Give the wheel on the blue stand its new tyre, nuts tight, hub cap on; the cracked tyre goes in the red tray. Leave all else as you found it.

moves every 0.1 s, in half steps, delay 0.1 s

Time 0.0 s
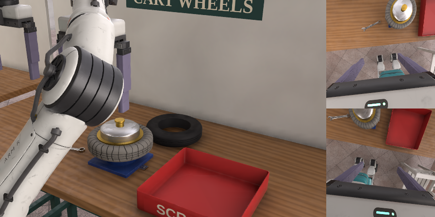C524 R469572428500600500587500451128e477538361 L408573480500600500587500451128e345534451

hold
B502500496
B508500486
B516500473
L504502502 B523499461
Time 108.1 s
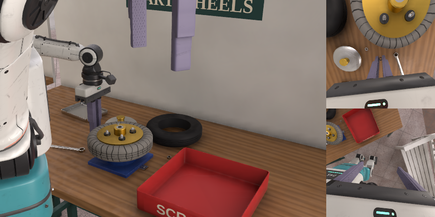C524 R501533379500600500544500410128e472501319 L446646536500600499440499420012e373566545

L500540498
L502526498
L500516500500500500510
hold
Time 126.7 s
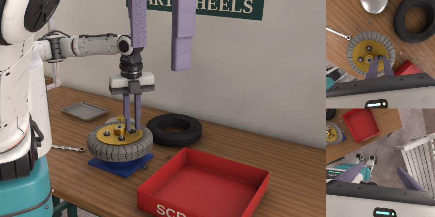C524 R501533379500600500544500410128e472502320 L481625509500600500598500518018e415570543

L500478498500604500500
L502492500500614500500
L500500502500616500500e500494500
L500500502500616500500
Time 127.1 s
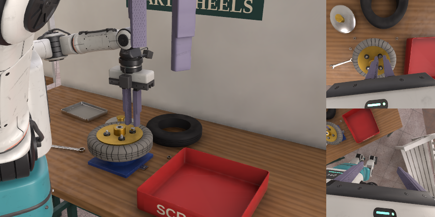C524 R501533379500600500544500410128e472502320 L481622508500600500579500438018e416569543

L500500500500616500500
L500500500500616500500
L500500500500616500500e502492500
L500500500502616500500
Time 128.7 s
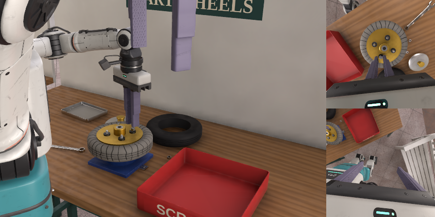C524 R501533379500600500544500410128e472502320 L481622509500600500454500589018e416568543

L500516500500610500500
L500528500500596500482
L500522502500558500500
L500508500500520500500
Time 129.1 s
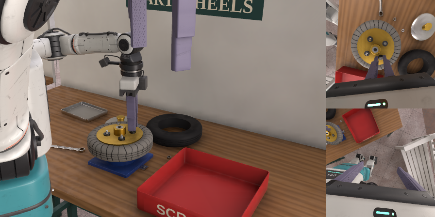C524 R501533379500600500544500410128e472501320 L481626509500600500520500598018e415569543

hold
hold
hold
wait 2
L500500498500452500500
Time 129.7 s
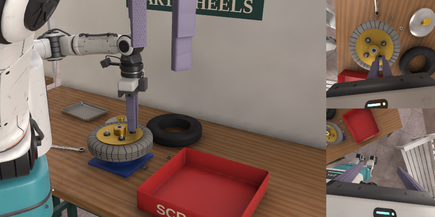C524 R501533379500600500544500410128e472501320 L481626509500600500521500598012e415569543

L500500498500404500500
L500500498500386500500e496498502
L500500498500384500500
L500500498500386500500
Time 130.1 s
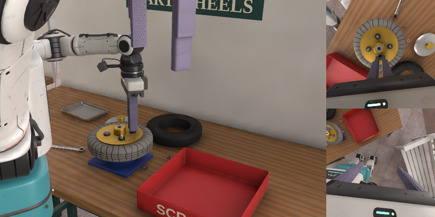C524 R501533379500600500544500410128e472502320 L481626509500600500454500589012e415569543

L500500498500386500500
L500500498500386500500
L500500498500386500500e500500500
L500500498500386500500
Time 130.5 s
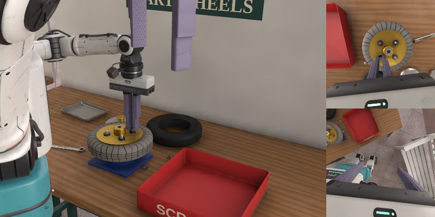C524 R501533379500600500544500410128e472502320 L481626509500600500402500522012e415570543

L500500498500386500500
L500500498500386500500
L500500498500386500500e500500500
L500500498500386500500
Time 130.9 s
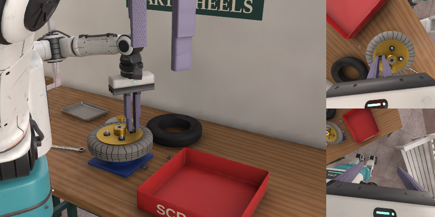C524 R501533379500600500544500410128e472502320 L481626509500600500421500439012e415570543

L500500498500386500500
L500500498500386500500
L500500498500386500500e500502500
L500500498500386500500
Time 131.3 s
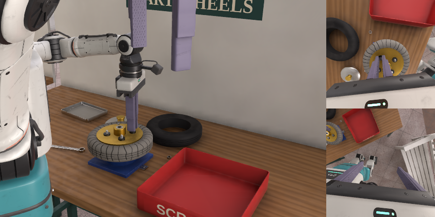C524 R501533379500600500544500410128e472502320 L481626509500600500496500400012e415571543

L500500498500386500500
L500500498500388500500e500502500
L500500498500388500500
L500500498500386500500
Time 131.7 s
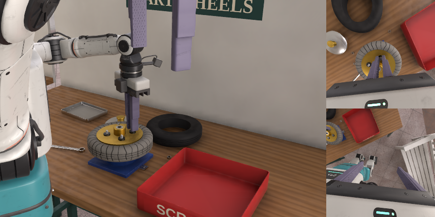C524 R501533379500600500544500410128e472502320 L481626509500600500574500432012e415572543

L500500498500386500500e500500500
L500500498500386500500
L500500498500394500510
L500500498500434500506
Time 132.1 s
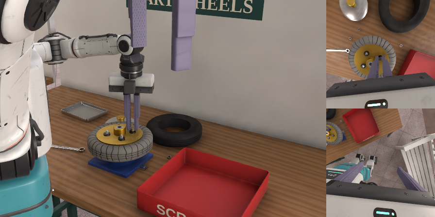C524 R501533379500600500544500410128e472501320 L481626509500600500599500512012e416572543

hold
hold
L500498500500508500500
L500486500500542500500
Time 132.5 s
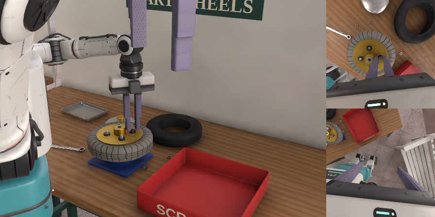C524 R501533379500600500544500410128e472501320 L481626508500600500595500530018e416573543

L500472500500582500500
L502478498500604500500
L502492500500612500500e500488502
L500500502500616500500
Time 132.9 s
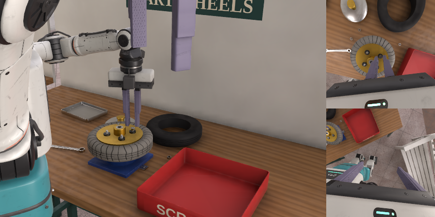C524 R501533379500600500544500410128e472502320 L481622508500600500595500468018e416570543

L500500500500616500500
L500500500500616500500
L500502500500616500500
L500502500500616500500
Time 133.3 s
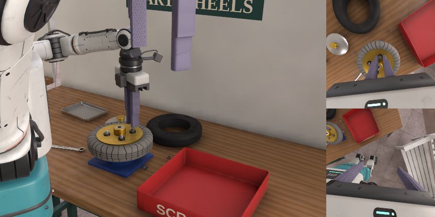C524 R501533379500600500544500410128e472502320 L481622508500600500534500406018e416570543

L500500500500616500500e502490500
L500498500502616500500
L498500502502618500500
L498500502500618500500
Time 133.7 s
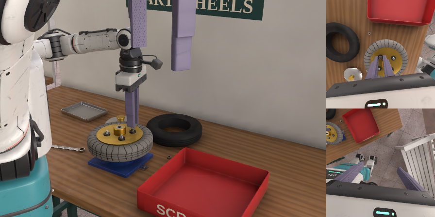C524 R501533379500600500544500410128e472502320 L481622508500600500448500414018e416569543

L500500502500616500500
L500500500500616500500
L500500500500616500500e502492500
L500500500500616500500
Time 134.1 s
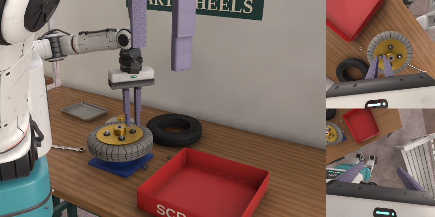C524 R501533379500600500544500410128e472502320 L481622508500600500401500487018e416569543

L500500500502616500500
L500500500500616500500
L500500500500616500500
L500500500500616500500
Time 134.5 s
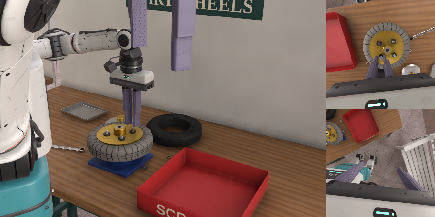C524 R501533379500600500544500410128e472502320 L481622509500600500427500569018e416569543

L500502500500616500500e496492502
L500516500500610500500
L500528500500596500482
L500520500500558500500
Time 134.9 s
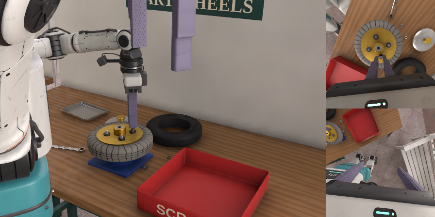C524 R501533379500600500544500410128e472502320 L481624508500600500504500600018e416569543

L500506500500520500500
hold
hold
hold
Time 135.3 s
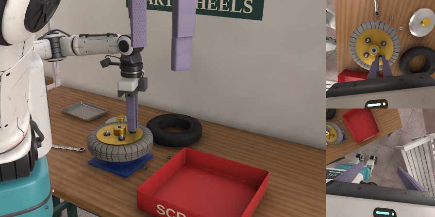C524 R501533379500600500544500410128e472502320 L481626509500600501521499598012e415570543

L500500498498492500500
L500500498498452500500
L500500498500408500500
L500500498500390500500
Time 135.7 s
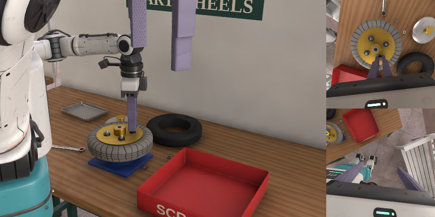C524 R501533379500600500544500410128e472502320 L481626509500600500485500599012e415570543

L500500498500388498500
L500500498500388500500e500498500
L500500498500386500500
L500500498500386500500
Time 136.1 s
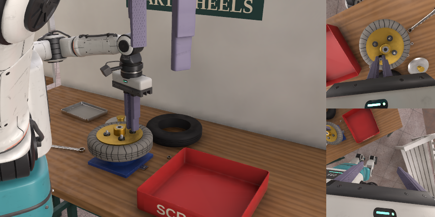C524 R501533379500600500544500410128e472502320 L481626509500600500415500552012e415570543

L500500498500388500500
L500500498500388500500
L500500498500386500500e500502500
L500500498500386498500
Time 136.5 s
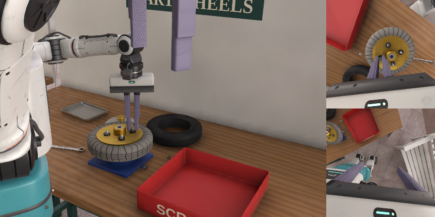C524 R501533379500600500544500410128e472502320 L481626509500600500405500469012e416571543

L500500498500388498500
L500500498498388500500e500500500
L500500498498386500500
L500500498500386500500
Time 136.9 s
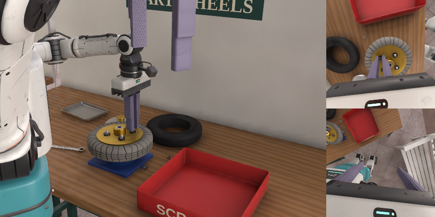C524 R501533379500600500544500410128e472502320 L481626509500600500462500407012e415572543

L500500498500388500500
L500500498500388500500
L500500498500386500500e500502500
L500498498500386498500
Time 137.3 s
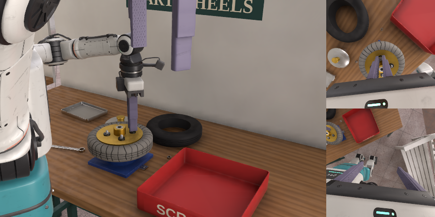C524 R501533379500600500544500410128e472502320 L481626509500600500546501411012e416573543

L500498498500388498500
L500494498498388500500
L500492498498396500500e502496500
L500492500500434500500
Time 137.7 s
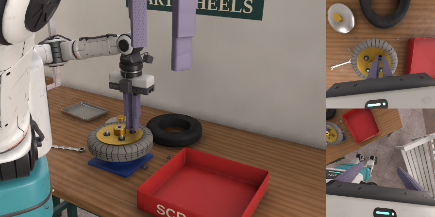C524 R501533379500600500544500410128e472502320 L481625509500600500597500475012e416573543

hold
L500500500
hold
L500498500
L500490500
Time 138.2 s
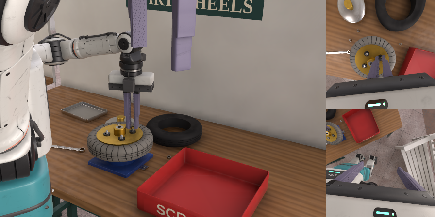C524 R501533379500600500544500410128e472502320 L481624509500600500599500485012e416573543

L501478506
L496468533500508500500
L491466563500516500500e467470514
L490492590500520500500e450470518
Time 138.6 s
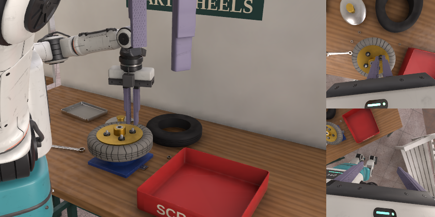C524 R501533379500600500544500410128e472502320 L480619513500600500598500480012e413569544

L488524606500524500500
L487554604500526500500
L490576592502526500500
L492596569502526500500
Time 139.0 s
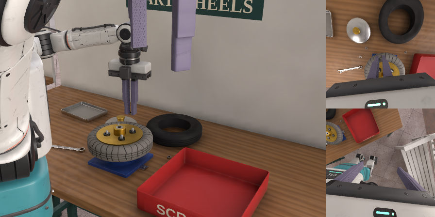C524 R501533379500600500544500410128e472502320 L477626535500600499593500463012e403570546

L494606551502524500500
L497600530502522498500
L499582512502518498500
L500550502
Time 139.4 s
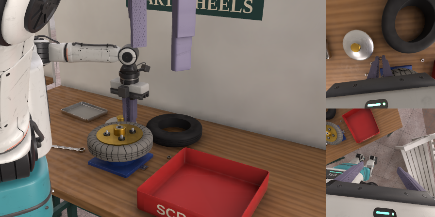C524 R501533379500600500544500410128e472502320 L476648545500600499585500447012e401577545

L500522500500502500510
L500506500
hold
hold
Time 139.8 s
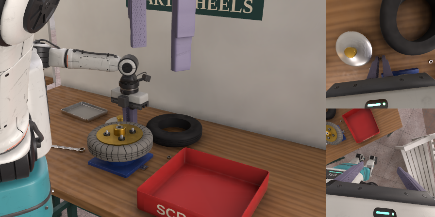C524 R501533379500600500544500410128e472502320 L476653545500600500584500445022e401578545

hold
hold
L500484500
L500466500
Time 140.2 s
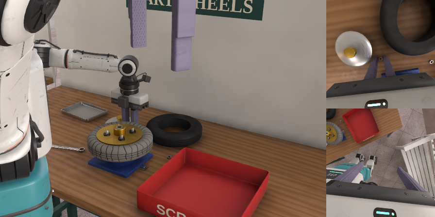C524 R501533379500600500544500410128e472502320 L476652545500600500584500445022e401577545

L500446500
L500430496500500500528
L498412484
L496398466
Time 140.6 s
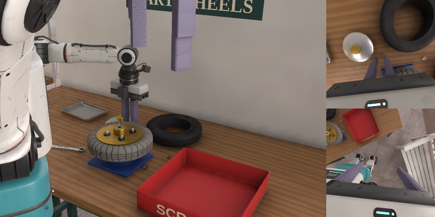C524 R501533379500600500544500410128e472502320 L475639545500600500584500445022e400573546

L491410435500498500500
L485432405
L483456387500498502500e522488498
L483478381e528490497
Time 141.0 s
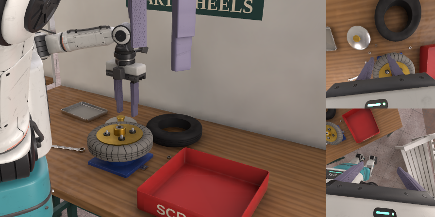C524 R501533379500600500544500410128e472501320 L474621528501600501584500446050e403569546

L486496391498498500500
L488504413
L492506451
L498504484
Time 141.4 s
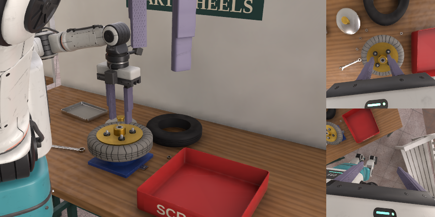C524 R501533379500600500544500410128e472502320 L471619507501600501585500447050e408569545

hold
hold
hold
L500520500
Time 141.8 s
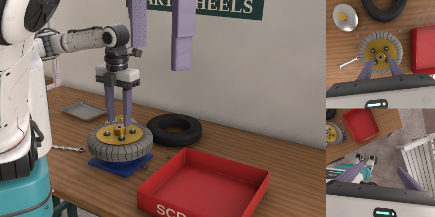C524 R501533379500600500544500410128e472502320 L471620506500600500585500447050e409569545

L500540500
L500538500
L500526500
L500516498
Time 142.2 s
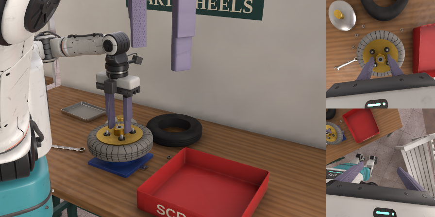C524 R501533379500600500544500410128e472502320 L471627506500600500585500447050e408572545

L500510500500498500460
L500504500500498500460
L500502500500500500460
L500500500
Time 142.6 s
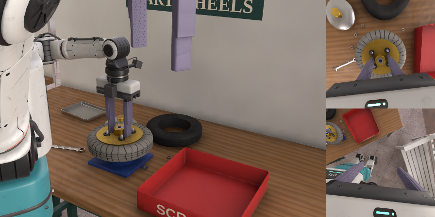C524 R501533379500600500544500410128e472502320 L471629506500600500585500448044e407573545

L500500500500500500463
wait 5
L500492500
L500482500
L500466500
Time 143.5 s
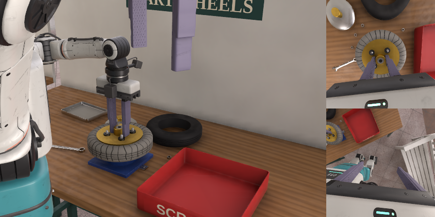C524 R502533379500600500544500410128e472502320 L471628506500600500585500448037e407572545

L500454500
L500448498
L500442500
L500460500
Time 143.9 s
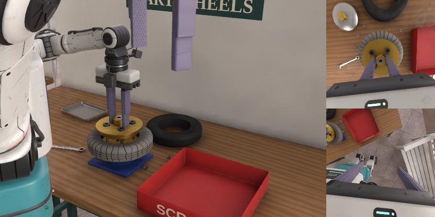C524 R501533379500600500544500410128e472502320 L471617506500600500585500448037e409569545

hold
hold
hold
L500494498
L487490511
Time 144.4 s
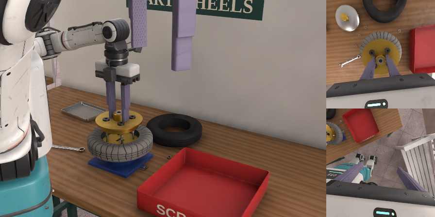C524 R501533379500600500544500410128e472502320 L471616506500600500585500448037e409568545

L466484534
L444484555
L431494566
L427504570
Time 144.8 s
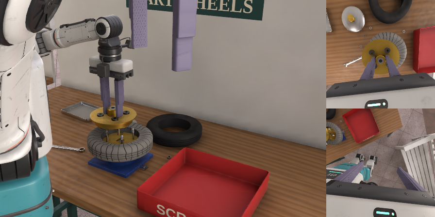C524 R501533379500600500544500410128e472502320 L462614515501600500585499448037e393567547

L427510568
L427514568500500502500
L429520568
L431526566
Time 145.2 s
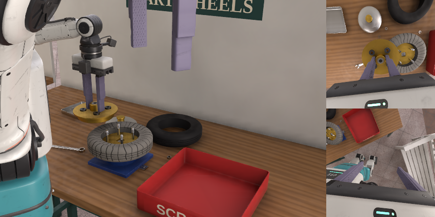C524 R501533379500600500544500410128e472502320 L445618530500600500585499447037e370563544

L433534564
L436546561
L444558555
L456564543
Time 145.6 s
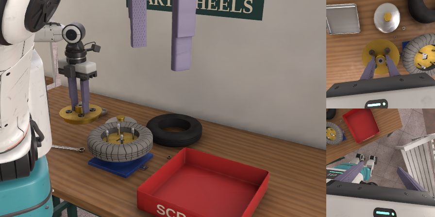C524 R501533379500600500544500410128e472502320 L430629544500600500585500448037e354558537

L471570527
L483560514
L494540503
L502522498
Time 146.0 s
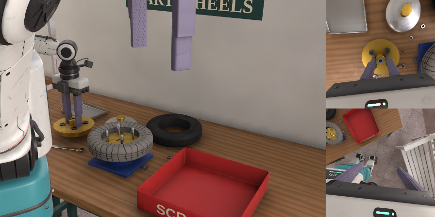C524 R501533379500600500544500410128e472502320 L425644550500600500585500448037e353557536

L502512498
L500510498500500500513
hold
hold
